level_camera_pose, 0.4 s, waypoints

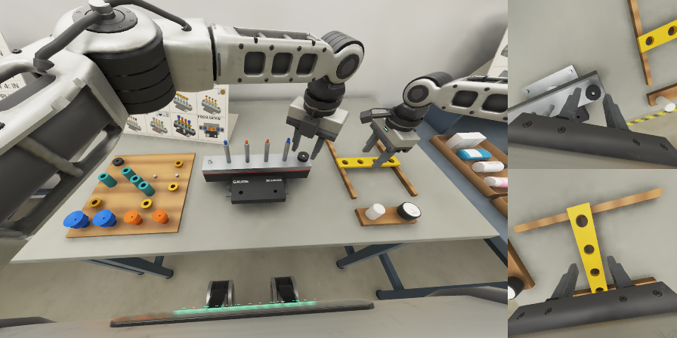R 365 388 352, 0 100 0, -5 0 100, 54. L 131 313 307, 0 100 0, 83 0 -56, 41. Base. Head -3 52. Camera 426, 0 79 61, 100 0 0
R591597338500600500495500600054 L533578327500600500583500444041 B500500500 E500500

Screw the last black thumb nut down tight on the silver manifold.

L523566332500600500584500445041
